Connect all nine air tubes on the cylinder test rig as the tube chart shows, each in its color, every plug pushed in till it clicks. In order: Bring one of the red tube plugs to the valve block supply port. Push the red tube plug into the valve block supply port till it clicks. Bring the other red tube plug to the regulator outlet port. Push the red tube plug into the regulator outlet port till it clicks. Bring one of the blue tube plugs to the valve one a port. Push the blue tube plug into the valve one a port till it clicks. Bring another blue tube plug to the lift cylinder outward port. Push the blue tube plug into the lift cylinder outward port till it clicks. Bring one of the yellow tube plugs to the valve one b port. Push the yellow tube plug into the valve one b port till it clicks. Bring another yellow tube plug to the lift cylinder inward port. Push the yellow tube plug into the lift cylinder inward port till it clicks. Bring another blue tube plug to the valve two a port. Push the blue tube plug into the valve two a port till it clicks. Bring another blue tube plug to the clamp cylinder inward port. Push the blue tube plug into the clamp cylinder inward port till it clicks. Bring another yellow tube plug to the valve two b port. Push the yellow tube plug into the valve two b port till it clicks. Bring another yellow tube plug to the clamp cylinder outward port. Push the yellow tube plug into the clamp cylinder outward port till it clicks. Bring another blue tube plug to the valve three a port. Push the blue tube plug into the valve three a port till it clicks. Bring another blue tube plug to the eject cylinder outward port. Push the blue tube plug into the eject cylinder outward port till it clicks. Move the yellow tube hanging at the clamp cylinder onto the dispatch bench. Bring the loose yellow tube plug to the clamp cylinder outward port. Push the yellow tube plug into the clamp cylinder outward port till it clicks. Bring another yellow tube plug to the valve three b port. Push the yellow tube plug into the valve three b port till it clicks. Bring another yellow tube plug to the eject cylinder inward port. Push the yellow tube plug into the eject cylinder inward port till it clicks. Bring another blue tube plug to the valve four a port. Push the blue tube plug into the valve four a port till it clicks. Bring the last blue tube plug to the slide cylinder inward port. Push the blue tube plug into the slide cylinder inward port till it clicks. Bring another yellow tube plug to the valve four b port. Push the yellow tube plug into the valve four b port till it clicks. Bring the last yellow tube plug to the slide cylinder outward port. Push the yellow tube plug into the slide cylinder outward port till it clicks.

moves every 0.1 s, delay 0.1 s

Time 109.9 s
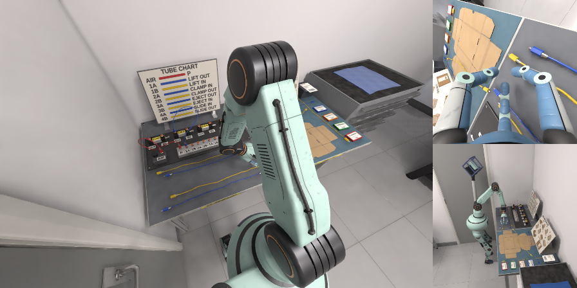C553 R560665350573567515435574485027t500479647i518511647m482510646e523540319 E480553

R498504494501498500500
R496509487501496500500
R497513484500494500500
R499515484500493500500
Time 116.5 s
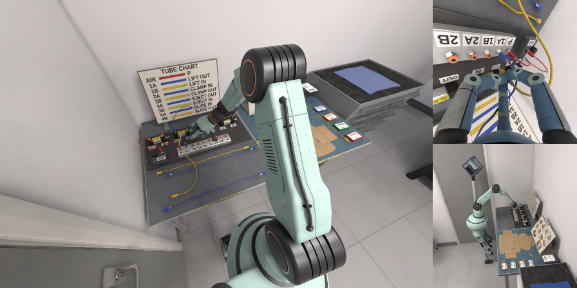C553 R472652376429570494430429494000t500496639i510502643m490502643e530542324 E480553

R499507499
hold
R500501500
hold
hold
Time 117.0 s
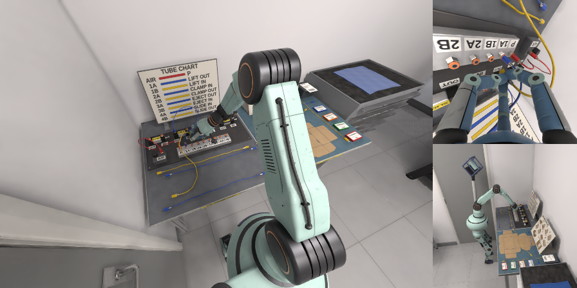C553 R471655377429570495430429494000t500496639i510502643m490502643e529545326 E480553

hold
R500507499
R500514499
R500514500
R500510500
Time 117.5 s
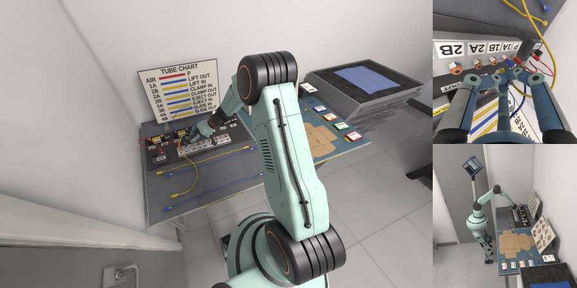C553 R472659376429570495430429494000t500496639i510502643m490502643e529546327 E480553

R500508500
R500508500
R500507500
R500506500
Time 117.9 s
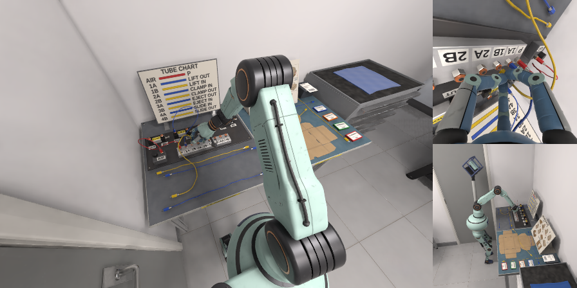C553 R471662376429570495430429494000t500497639i510502643m490502643e528549329 E480553

R500505500
R500504500
hold
hold
R500501500t500513491i471486475m530487475
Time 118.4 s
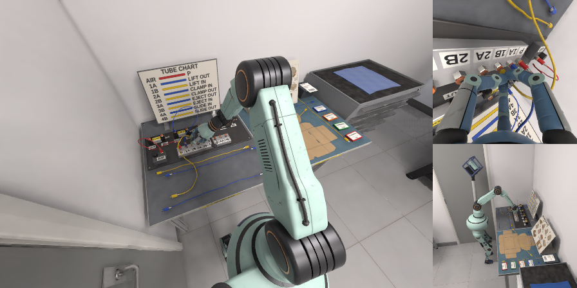C553 R471663377428570495431428494000t500497639i510503643m490502643e528550330 E480553

R500500500499500498500t500501499i484493489m517494489
R499499500500500493500t500487506i502504501m499504501
R498498499501500487500t500482507i509508503m492508503
R496498499501500484500i510510504m490510504
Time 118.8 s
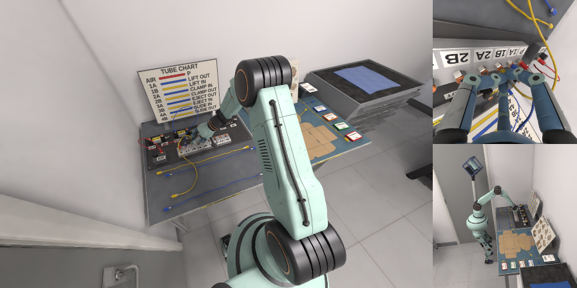C553 R471663376432573495427431495003t500494641i510503643m489502643e527549329 E480553

R496498500502500483500
R496497500502500483500i503502501m497503501
R496497500502500483500
R495498499502500483500i499499500m501499500
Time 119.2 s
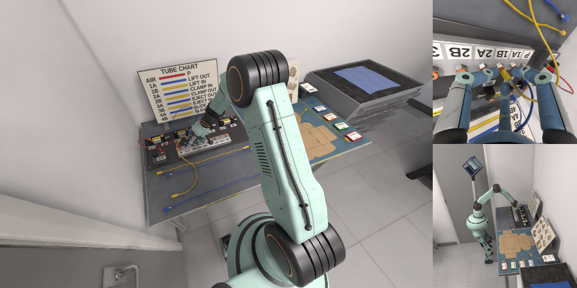C553 R471662376451587496413451494029t500479646i519512647m481512647e522545324 E480553

R495498499501500483500
R496499500501500484500
R497499500502500486500
R499500500501500491500
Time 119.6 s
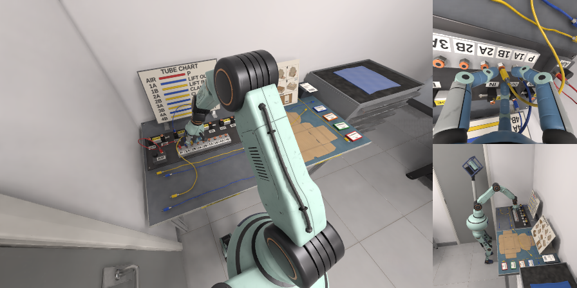C553 R470662376474596497404473493027t500479646i519511647m481511647e516544320 E480553

R500500500500500495500
hold
hold
hold
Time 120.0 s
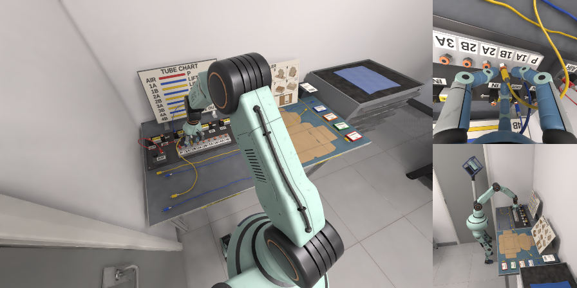C553 R470662376482598498402482493027t500479646i518511647m481511647e513545320 E480553

R500499499t500505500i495497500m505497500
hold
Rt500505500i495497500m505497500
Rt500505500i495497499m505497499
Rt500505500i495497499m505497499
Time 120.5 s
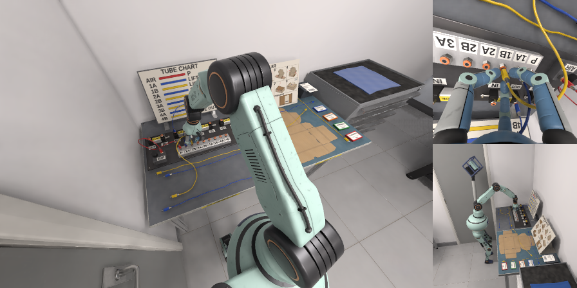C553 R470661376482598498402482493017t500483646i514508647m486508647e513545319 E480553

R500499500t500505500i495497500m505497500
Rt500505500i499500500m500501500
R500500500t500503500i500500499m500501499
R500501500t500513493i482490489m518490489
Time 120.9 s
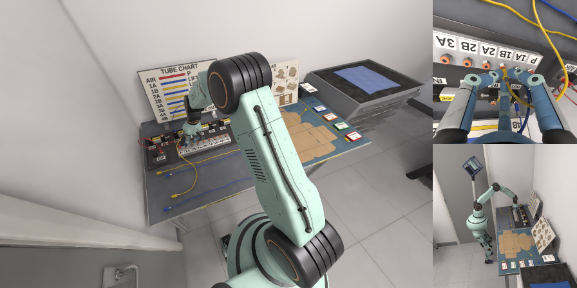C553 R470661376482598498402482493010t500489647i512506648m488506648e513544319 E480553

R501502500t500524484i468481475m532481475
R501504500t500531476i460477461m540477462
R500507500
R500510500i462478462m538478463
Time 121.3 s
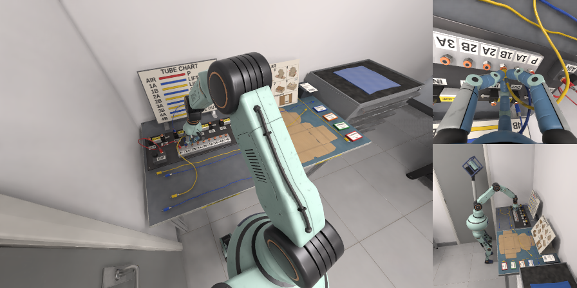C553 R470662376482598498402482493005t500492645i510506646m490506646e513545320 E480553

R500513500
R500514500500500499500
R500512500
R499513500
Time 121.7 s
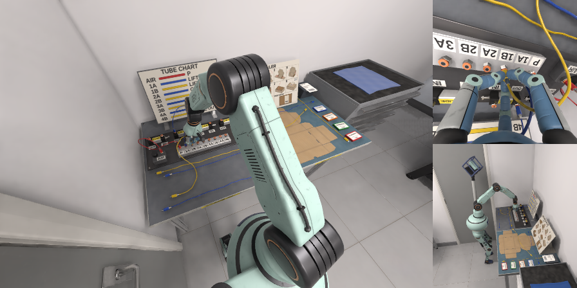C553 R470663377482598499402482492005t500493645i510506646m490507646e512546321 E480553

R499512500
R499507500
R499503500
R499501500
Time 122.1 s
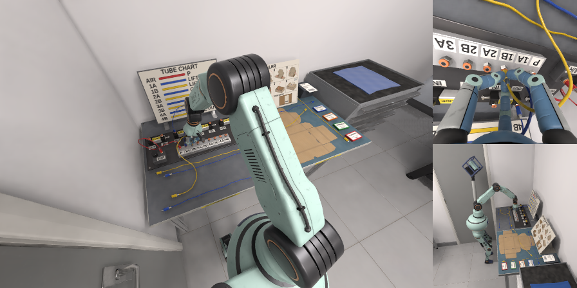C553 R470663376482598499402482492005t500493645i510506646m490507646e513546320 E480553

R499499500
R499498500
hold
hold
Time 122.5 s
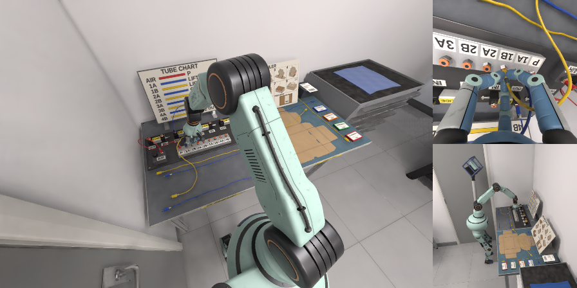C553 R470663376483599498402483492005t500492645i510506646m490506646e513545320 E480553

R500499500
Rt500529479i462478464m538478464
Rt500520486i471483476m529483476
R500500500t500502497i491495493m509494493
Rt500489501i507504500m493504500
Rt500487502i509506501m491506501
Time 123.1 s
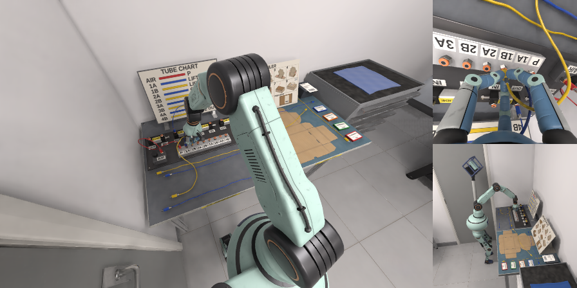C553 R470663376483599499402483492006t500490645i510505646m490505646e513545320 E480553

R501499500t500488501i509507501m491506501
R500497500t500495501i505504501m495503501
R500493500i501501500m499501500
R500488500t500501500
